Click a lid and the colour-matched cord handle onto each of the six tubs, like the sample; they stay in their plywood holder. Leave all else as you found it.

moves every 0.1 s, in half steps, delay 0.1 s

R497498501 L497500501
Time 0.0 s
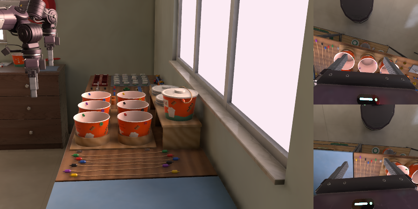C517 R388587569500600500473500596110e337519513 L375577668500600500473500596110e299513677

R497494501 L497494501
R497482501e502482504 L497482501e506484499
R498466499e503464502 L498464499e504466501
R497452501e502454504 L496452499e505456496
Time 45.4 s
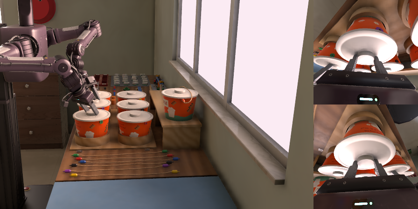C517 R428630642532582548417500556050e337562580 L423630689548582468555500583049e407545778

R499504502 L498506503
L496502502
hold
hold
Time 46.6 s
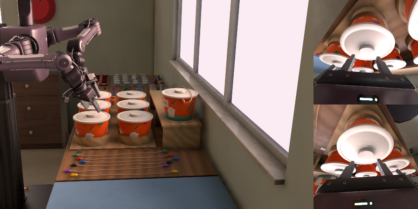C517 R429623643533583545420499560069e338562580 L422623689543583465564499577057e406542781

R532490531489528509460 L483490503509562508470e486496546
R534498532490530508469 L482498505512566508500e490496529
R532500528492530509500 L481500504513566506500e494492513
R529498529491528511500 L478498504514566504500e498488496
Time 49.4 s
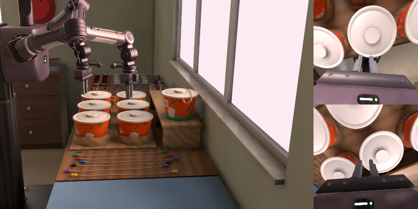C517 R467620681500600500528500596021e413534632 L407620698499600500475500403020e391510760

B497484507
B495477510
B494471513
B493466515
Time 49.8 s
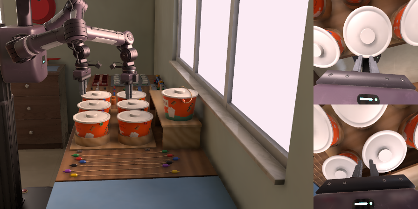C517 R467620677500600500525500597021e414534628 L407620693499600500477500403020e389510756

B492461518
B491456520
B491452522
B490448524
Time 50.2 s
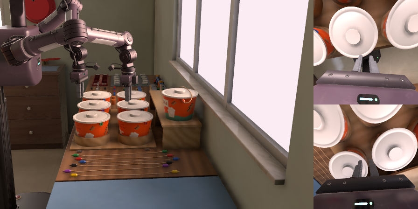C517 R467620667500600500520500598021e416534616 L406620679499600500483500401020e385510742

B489444525
B488441526
B488440527
B488438529
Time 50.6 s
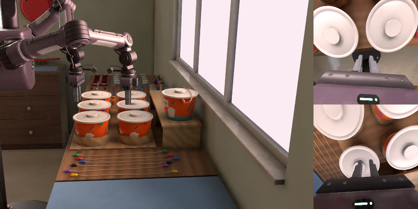C517 R468620650500600500511500599021e423534594 L406620657499600500492500400020e379510716

B488437529
B488437529
B489438528
B489440527
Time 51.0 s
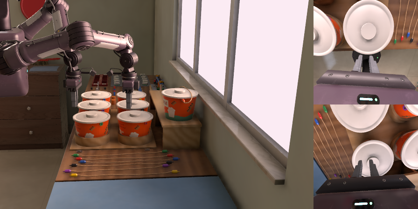C517 R471620637500600500503500600021e429534579 L408620639499600500500500400020e377510699

B489441527
B489444526
B489447524
B490451522
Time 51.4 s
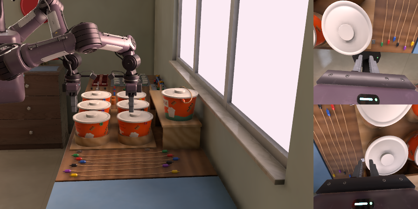C517 R475620622500600500494500600021e440534559 L412620618499600500509500400020e376510672

B491455521
B492460518
B493465516
R496498502 B494471513
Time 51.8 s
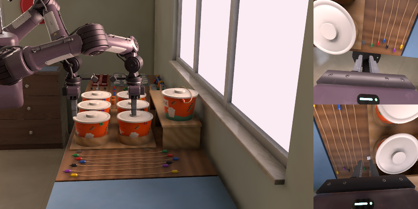C517 R478620613500600500489500599021e445534549 L416620606499600500514500401020e376510660

B495477511
B496483508
B498489505
B499495502
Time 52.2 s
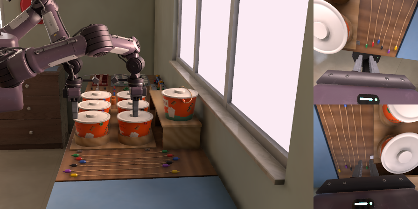C517 R479620609500600500486500599021e449534543 L418620599499600500517500401020e376510651

hold
hold
hold
hold
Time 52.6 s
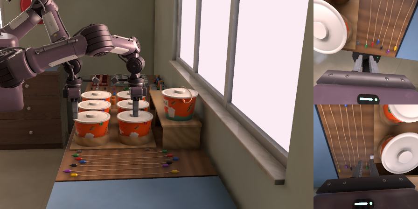C517 R479620609500600500486500599021e450534542 L418620599499600500517500402020e377510649

hold
L498514499
R497498501 L497532501
L497554501500502500500
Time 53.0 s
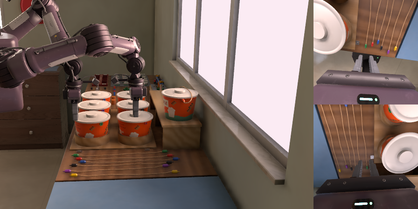C517 R480620608500600500486500599021e450534542 L418623599499600500517500401020e377510649

R498498499 L498570499
R501498496 L499584497499502497500
R501498496 L499590497499504497500e543570500
R499498497500498500500 L498584499e542586513
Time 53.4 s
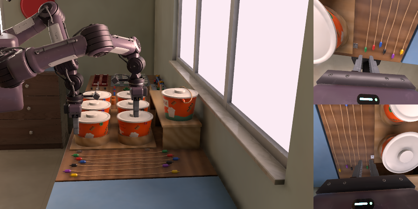C517 R480620608500600500486500599021e450534541 L418639599500600500515500401020e384519647

L499572502e533586519
L499554502e522568514
R496496502 L497536501e512542508
L496516499e505520503
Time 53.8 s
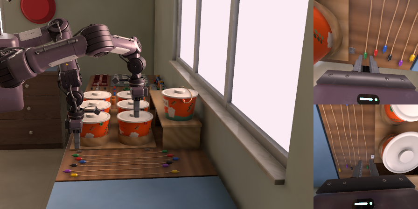C517 R480620608500600500485500599021e450534541 L418655598500600500515500401020e392538650

hold
L497498501
hold
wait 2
L499514502e505522503
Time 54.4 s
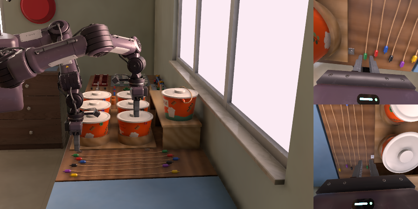C517 R480620608500600500485500599021e450534541 L418656598500600500515500401020e392538650

L498530503e508542510
L498534503e507542507
L499528502e504536508
L496518499500502500500e502532511
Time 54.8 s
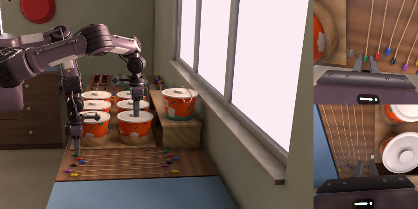C517 R480620608500600500485500599021e450534541 L418661599500600500515500401020e393545651

L498508499e501520510
Le501510503
L497500501
hold
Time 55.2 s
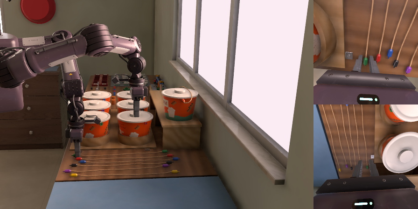C517 R480620608500600500485500599021e450534541 L418664599500600500514500401020e394549653

L497498501500500500488
hold
L497500501
hold
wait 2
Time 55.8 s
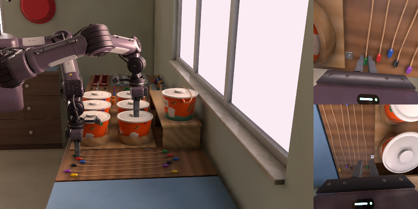C517 R480620608500600500485500599021e450534541 L418664599500600500514500401012e394550653

hold
L497498501500500500496
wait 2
L497482501
L497466501
L497452501
L497444501
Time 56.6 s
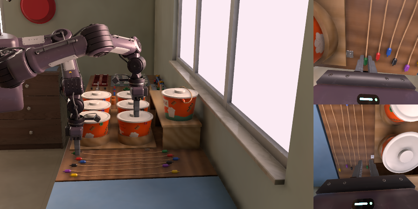C517 R480620608500600500485500599021e450534541 L418659599500600500514500401012e393546654

L491438499
L488434499
L487432498
L482432498
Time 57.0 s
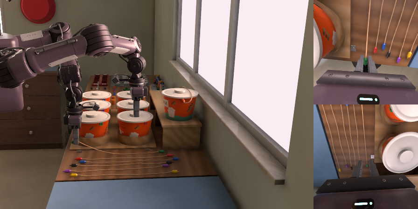C517 R480620608500600500485500599021e450534541 L417647599500600500514500401012e391539656

L481430499
L481430499e479458510
L482430498500500500500
L482432498
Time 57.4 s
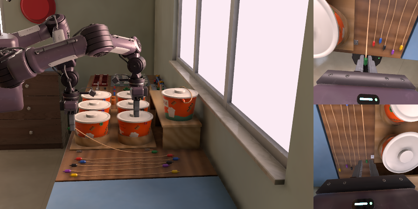C517 R480620608500600500485500599021e450534541 L414632598500600500514500401012e386530659

L484444499
L488460499
L493480500
L496494499
